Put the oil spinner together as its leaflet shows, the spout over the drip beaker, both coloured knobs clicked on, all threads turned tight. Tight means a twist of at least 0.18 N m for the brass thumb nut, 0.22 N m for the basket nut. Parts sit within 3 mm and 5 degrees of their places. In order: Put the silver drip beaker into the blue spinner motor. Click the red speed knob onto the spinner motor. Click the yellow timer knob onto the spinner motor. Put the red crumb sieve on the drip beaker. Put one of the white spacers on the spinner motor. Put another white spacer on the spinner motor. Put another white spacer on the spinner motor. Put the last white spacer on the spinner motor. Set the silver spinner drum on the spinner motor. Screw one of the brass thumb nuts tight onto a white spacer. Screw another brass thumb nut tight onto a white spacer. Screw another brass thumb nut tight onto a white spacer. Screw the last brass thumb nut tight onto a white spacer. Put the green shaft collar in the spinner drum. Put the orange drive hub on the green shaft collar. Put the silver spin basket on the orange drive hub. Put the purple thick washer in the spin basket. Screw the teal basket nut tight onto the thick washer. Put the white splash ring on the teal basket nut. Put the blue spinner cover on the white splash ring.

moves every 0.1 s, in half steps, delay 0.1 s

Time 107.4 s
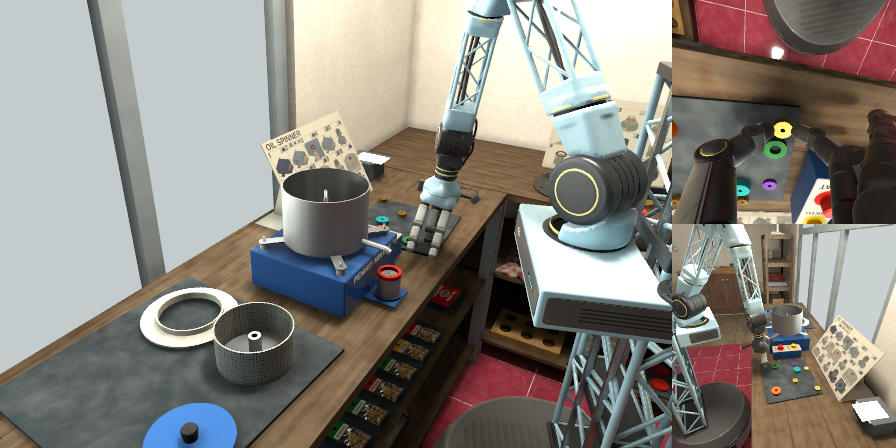C528 R564678568490599499463495407022t500475675i530611668m500520677r470611668e586500542

R444410465499458498500i500492505r500492505e522452404
R434412456499454498500i500492505r500492505
R422416448499452498500
R416422446500454500500
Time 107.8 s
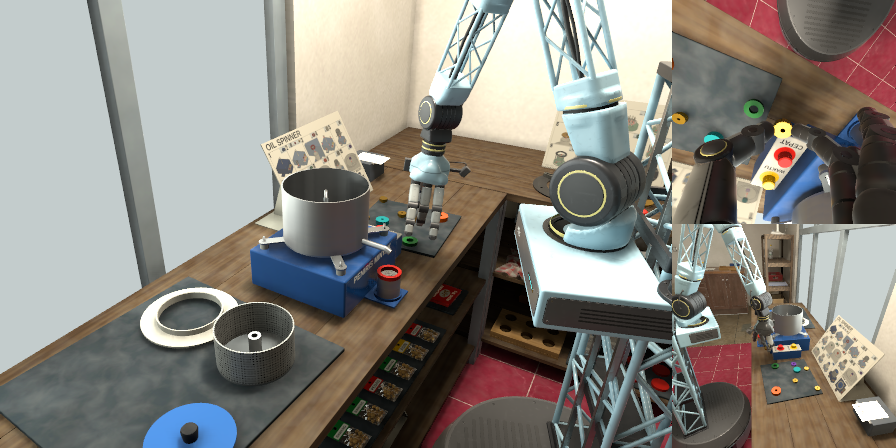C528 R549657559492600496498496400022t500475675i530601674m500520677r470600674e592488517

R415434443498456501500
R416446444498458501500
R428464452498464501500
R446480464498474501500
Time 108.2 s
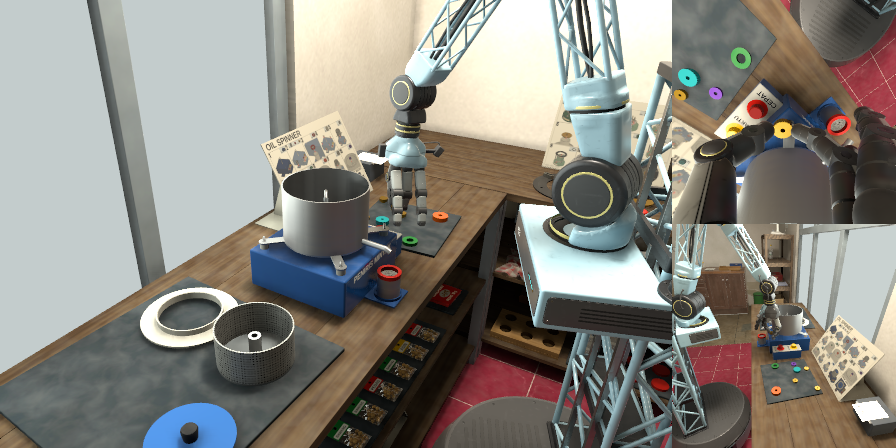C528 R534646549493600494526496403022t500475675i530599675m500520677r470599675e594486509

R470492480498486501500
R488496492
hold
R500500500
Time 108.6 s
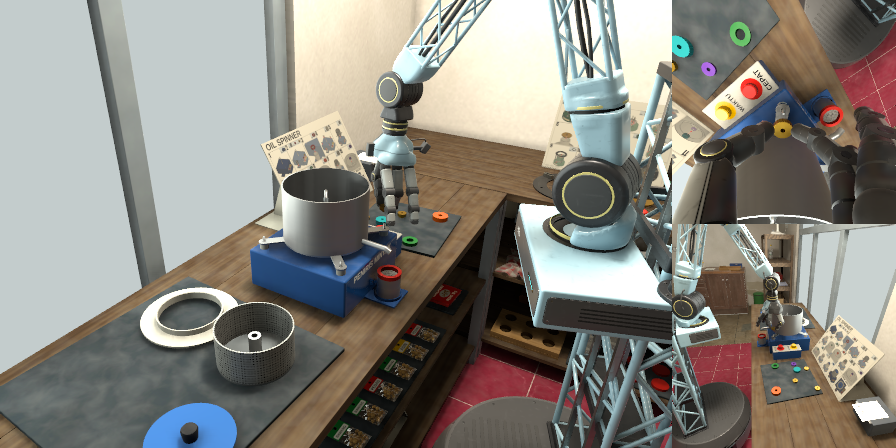C528 R528644545494600492534495406022t500475675i530599675m500520677r470599675e593486508

hold
hold
hold
R501514497501500502500
R503528497
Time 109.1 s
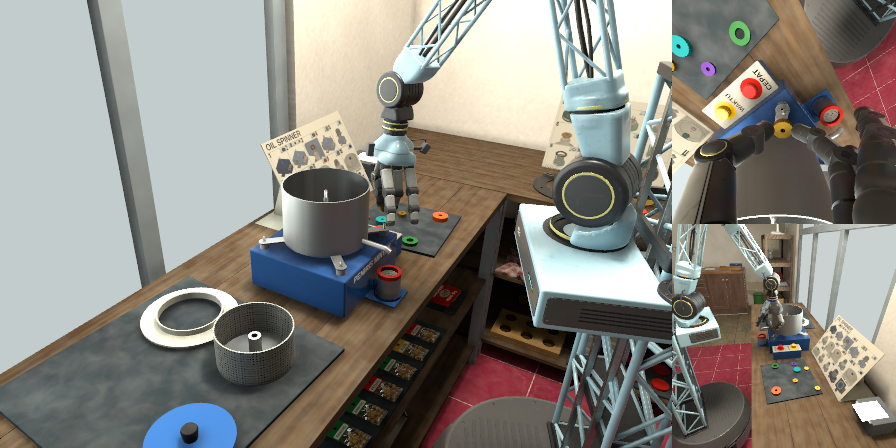C528 R528645545494599492534495406022t500475675i530599675m500520677r470599675e593486508

R503534497503500503500
R501530497
R501522497503500501500
R500514500
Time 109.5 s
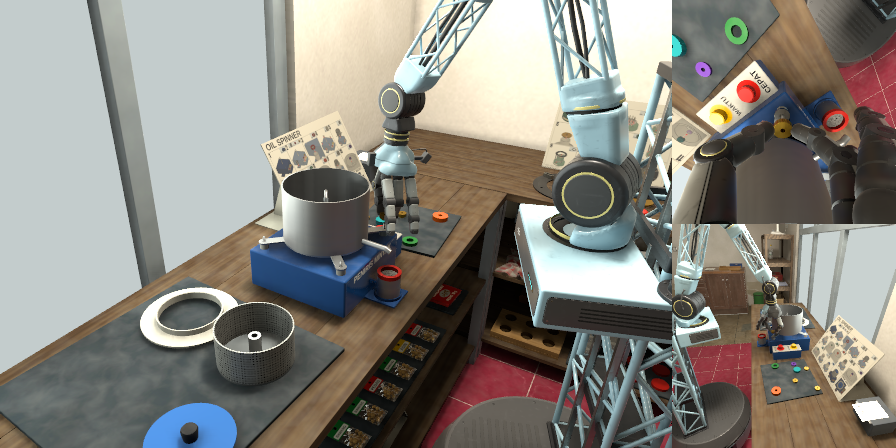C528 R529651544492600494534497406022t500475675i530599675m500520677r470599675e588487511

R500506500
hold
hold
R500502500
R500508500
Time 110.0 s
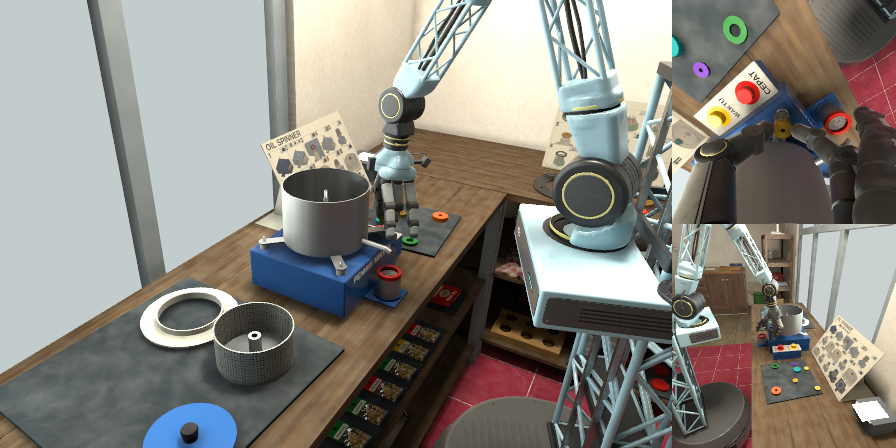C528 R529653544492600494534497406022t500475675i530599675m500520677r470599675e588488512

R500512500
R500512500
R502510499
R500510500
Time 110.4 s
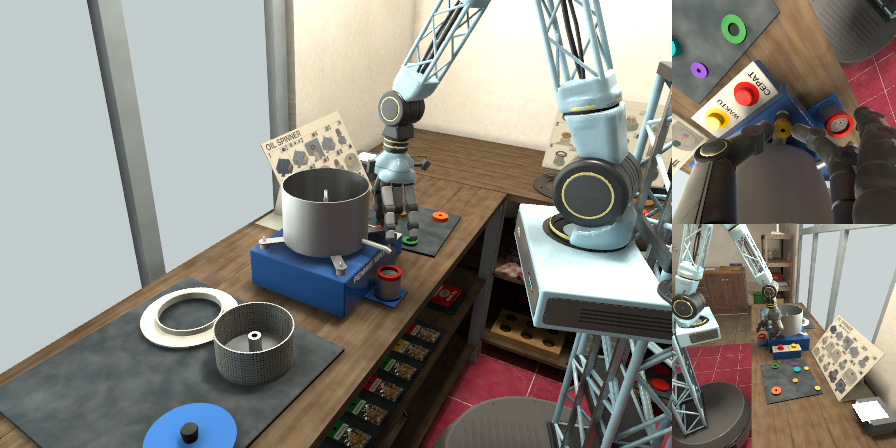C528 R529655544492600494534497406022t500475675i530599675m500520677r470599675e586489513

R500508500
hold
R500500500
hold
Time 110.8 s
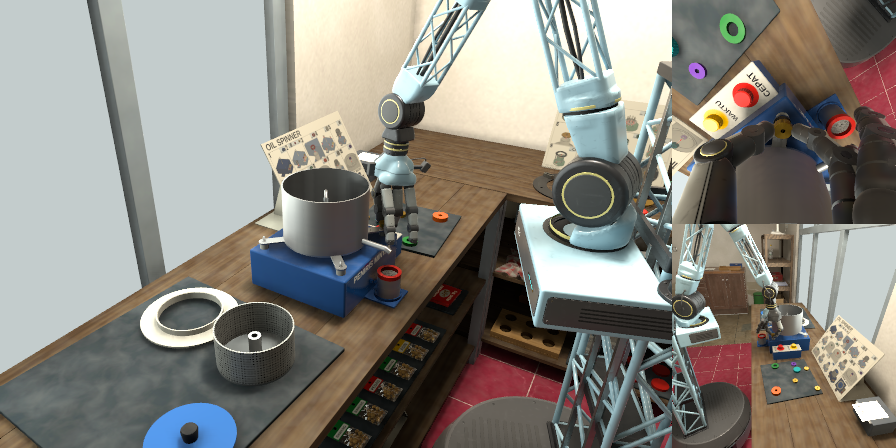C528 R529656544492600494534497406021t500475675i530599675m500520677r470599675e585489514

R500500500
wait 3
R501502502493500505500t500505499m500493498
R502502504486500508500t500501500m500499500
R502502506484500513500t500499500m500501500
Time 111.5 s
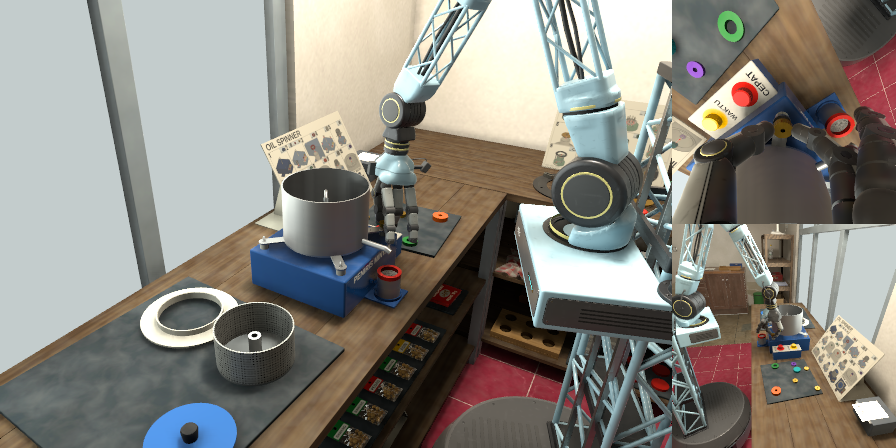C528 R529656544489599490534494406022t500475675i530599675m500521677r470599675e587489517

R502502506487500516500
R504502505490500513500t500498500m500500499e531504541
R505502502493500509500e532504541
R503500503495500509500e537504541
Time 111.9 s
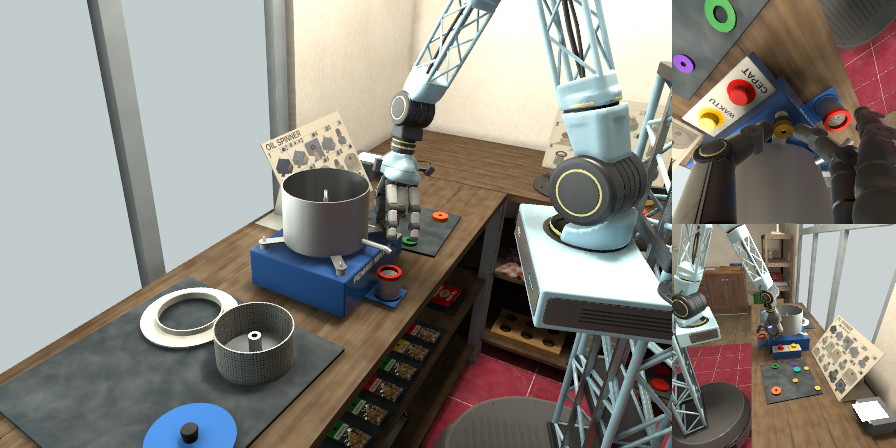C528 R529656545482597483535490407026t500474675i530599675m500522677r470599675e591490523

R508498503497500508500e540504537
R517496510498500505500t500501500e544504533
R526496515498500505500e547502530
R521498524m500499500e539506531
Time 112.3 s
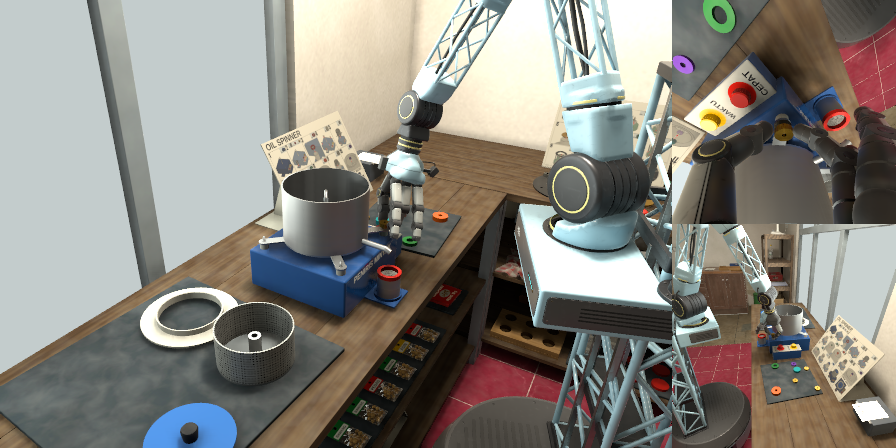C528 R532656546477596481535490407026t500473675i530599675m500522677r470599675e600491531

R506500530i500508495m500502501r500508495e525510533
R481500517t500499500i500514491m500503501r500514491e505512528
R462500492i500519487r500519487e491510519
R446500480i500515490r500515489e481512517
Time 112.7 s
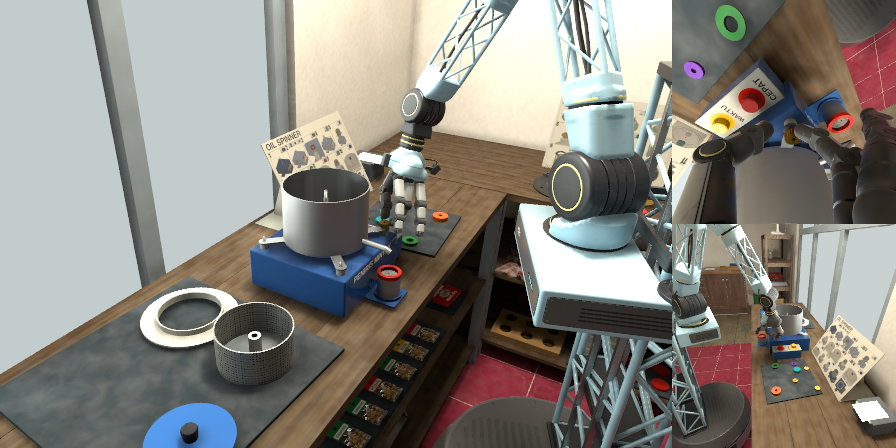C528 R532656550476595480536489407030t500474675i530609669m500527678r470608669e605492537

R438502483i500510493r500510493e477514518
R465504469m500490498e491508510
R504500444m500491498e514496498
R533498456i500502498m500498500r500501499e535494500
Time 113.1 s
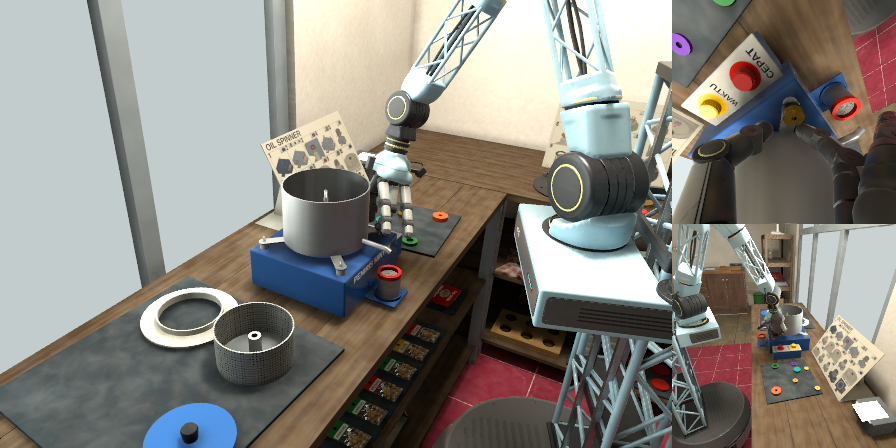C528 R524656542476595480535490407028t500473675i530621660m500524678r470621660e603494539

R546500496i500502498r500502498e546498511
R553502519t500501500i500502498e549500514
R563502515m500501500e550500511
R536500528t500508499i500501499e538508523
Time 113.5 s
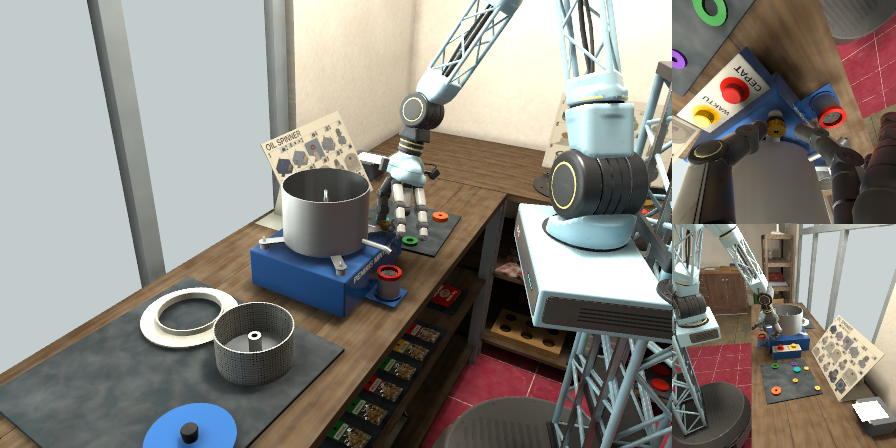C528 R534656543476595481536490407035t500467677i530623658m500525678r470623658e613493541

R497500555t500508499e516518537
R467502544t500503499i500501499r500501499e486518530
R454502504t500500499
R446500480t500499500
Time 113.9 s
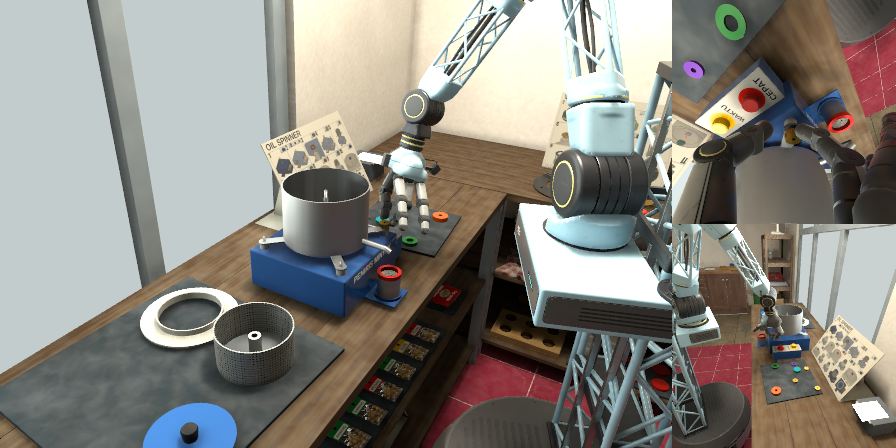C528 R532656550476595480536489407031t500473676i530624658m500528678r470624658e614496546

R438500483
R467502468m500490499
R506500443m500491498
R533498456m500498499
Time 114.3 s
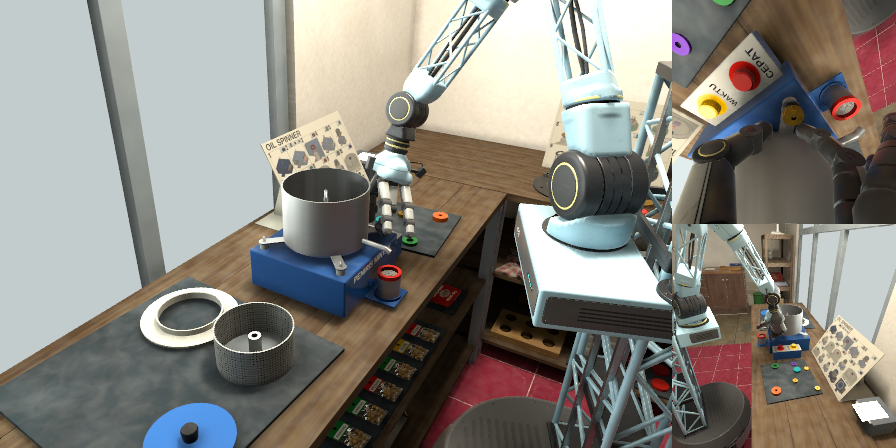C528 R523656543476595480536489407030t500472676i530624657m500525678r470624657e607497546

R546500496m500501500
R553502519
R563502515t500505499
R534500529t500509498
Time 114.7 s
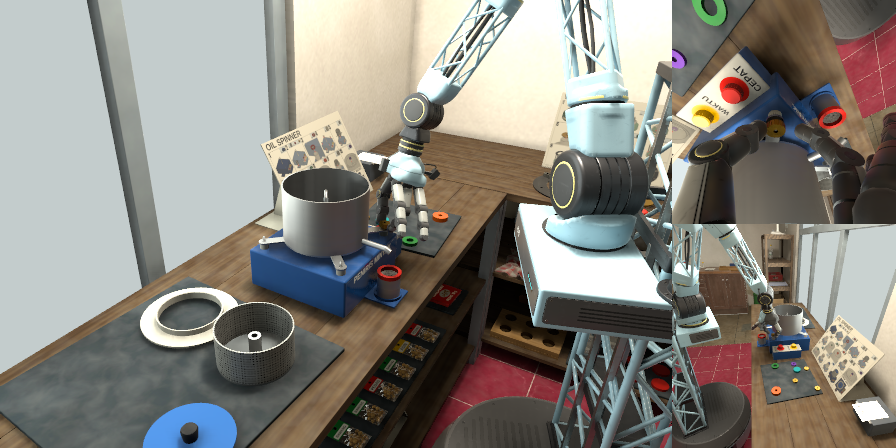C528 R534656543476595481536490407035t500466677i530624657m500525678r470624657e614494543

R496500556t500509498
R467502544t500503499
R456502503
R448498481t500499500
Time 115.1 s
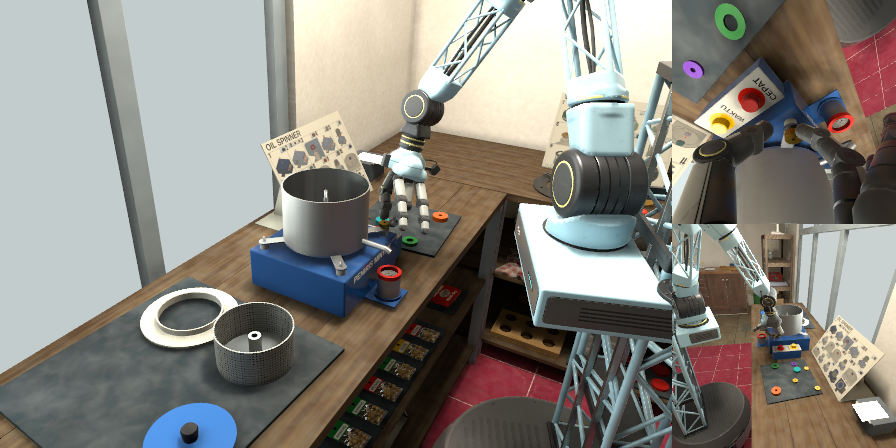C528 R531656550476595480536489407032t500474675i530624657m500528678r470624657e615496547

R438500483m500494499
R465502469m500490498e467496484
R504500444m500491498e489484468
R535498455m500498500e514482472
